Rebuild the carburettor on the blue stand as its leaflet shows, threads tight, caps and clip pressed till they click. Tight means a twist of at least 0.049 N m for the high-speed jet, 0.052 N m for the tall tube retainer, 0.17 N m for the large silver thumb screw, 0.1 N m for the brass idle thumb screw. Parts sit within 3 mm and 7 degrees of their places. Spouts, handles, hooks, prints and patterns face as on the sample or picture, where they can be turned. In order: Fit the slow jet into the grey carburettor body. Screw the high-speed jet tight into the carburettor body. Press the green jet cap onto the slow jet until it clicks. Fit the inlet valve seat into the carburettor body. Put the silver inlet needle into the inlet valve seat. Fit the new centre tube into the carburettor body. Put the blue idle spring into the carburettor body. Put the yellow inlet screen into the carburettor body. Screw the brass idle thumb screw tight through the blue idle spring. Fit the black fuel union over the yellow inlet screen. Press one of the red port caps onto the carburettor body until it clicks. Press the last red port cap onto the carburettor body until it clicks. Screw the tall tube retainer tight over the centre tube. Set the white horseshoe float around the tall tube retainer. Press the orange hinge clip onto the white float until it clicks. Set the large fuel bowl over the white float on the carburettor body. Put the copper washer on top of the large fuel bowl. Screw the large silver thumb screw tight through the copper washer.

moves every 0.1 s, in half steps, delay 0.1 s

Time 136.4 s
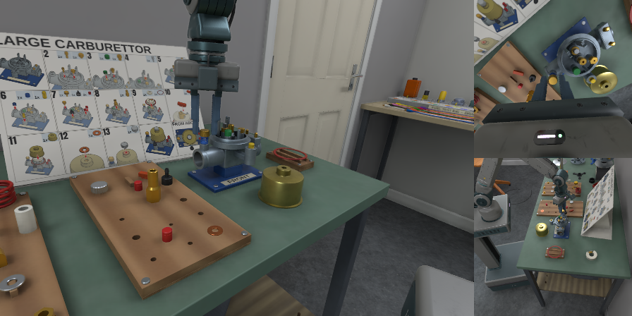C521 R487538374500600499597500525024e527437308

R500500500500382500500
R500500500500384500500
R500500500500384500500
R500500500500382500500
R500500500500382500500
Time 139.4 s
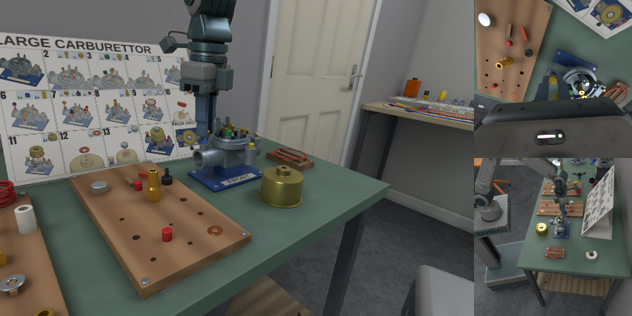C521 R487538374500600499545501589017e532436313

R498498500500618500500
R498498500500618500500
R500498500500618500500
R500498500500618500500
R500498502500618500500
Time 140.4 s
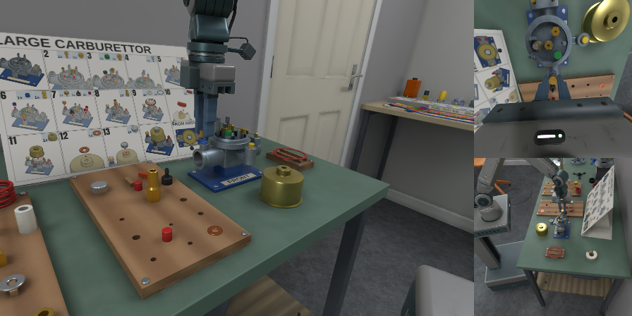C521 R486538374500600499556499417017e520439304

R500498500500618498500
R502498500500618498500
R502498500500610498500
R502498500500572500500
R500498500500528500510
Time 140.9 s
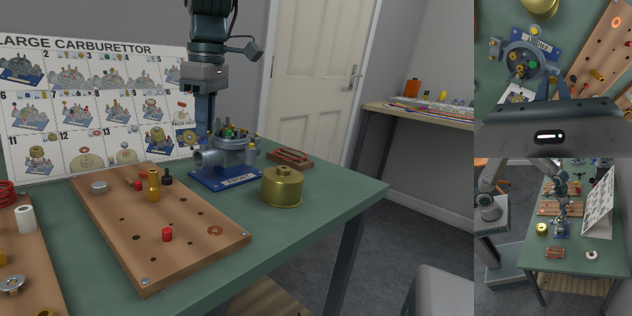C521 R486538374500600499461499408017e512443299

R502500500500490500507
hold
hold
hold
hold
R500500500500462500500
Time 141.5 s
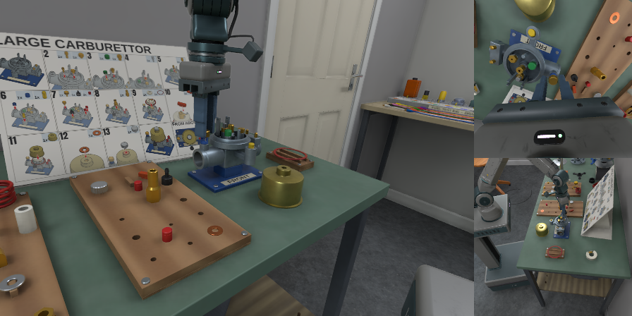C521 R487538374500600499462499407024e511443299

R500500500500424500500
R500498500500404500500
R500498500500402500500
R500500500500402500500
R500500500500410500500
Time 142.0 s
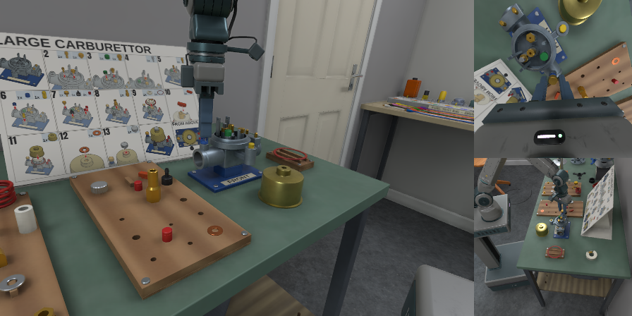C521 R486538374500600499530499405024e516441302

R500500500500442500500
R500500500500482500489
R500500500500534500500
R500500500500566500500
R500500498500556500500
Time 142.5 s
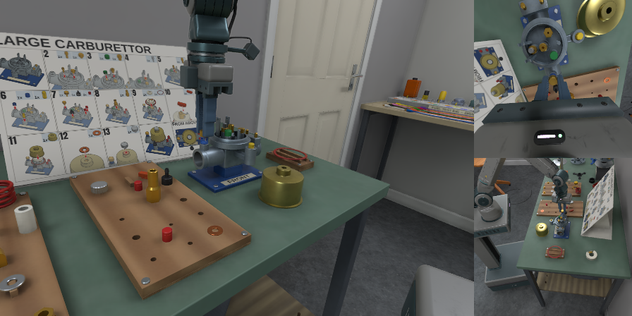C521 R487538374500600499547499412017e519440303

R500500500500526500494
R500500500
hold
hold
R500500500500502500510
R500500500500502500507
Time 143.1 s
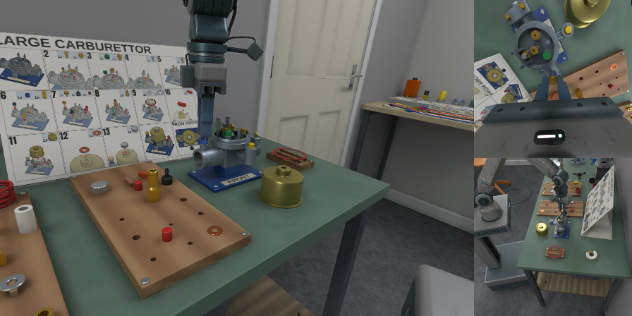C521 R486538374500600499531499405017e517440302

hold
hold
R500494500
R500484500
R493476495
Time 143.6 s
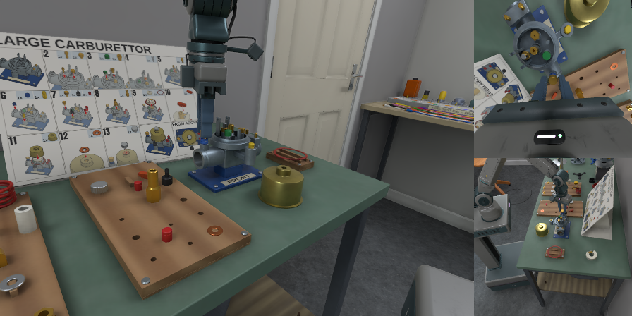C521 R486538374500600499530499405024e517440302

R480474487
R462488473500502500507
R444510461500504500500
R440534458
R447550465500502500500
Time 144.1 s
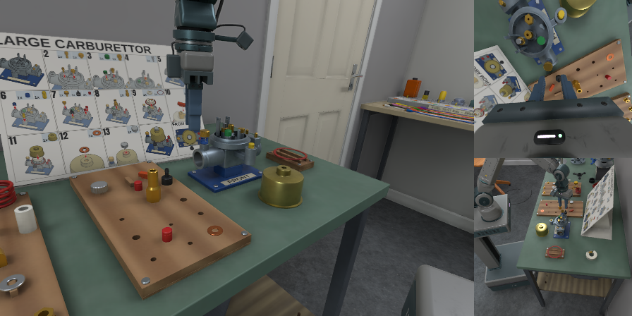C521 R480535369500600499529499404031e516440298

R464554475498502500500
R478550485
R489538493500502502500
R495528497
R500518498
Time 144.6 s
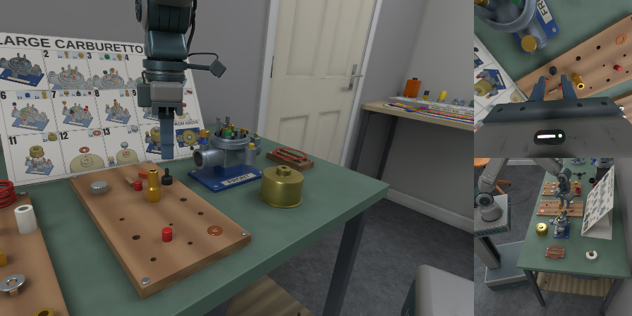C521 R471547363500600499527499404031e509445298

R500510500500500500500
hold
R500500500
R500500500
hold
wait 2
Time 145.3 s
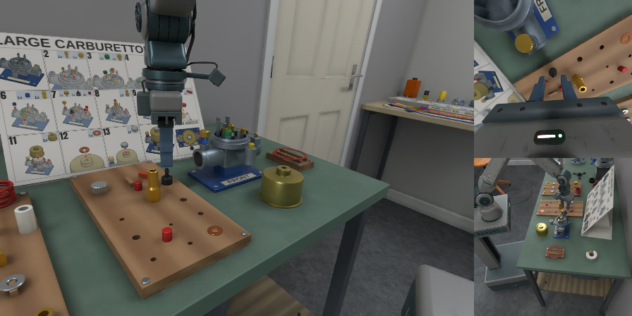C521 R471550363500600499527499404031e508446298

R500508500
R500518500500498500500
R500532500
R500540500
R500536500
R500526500
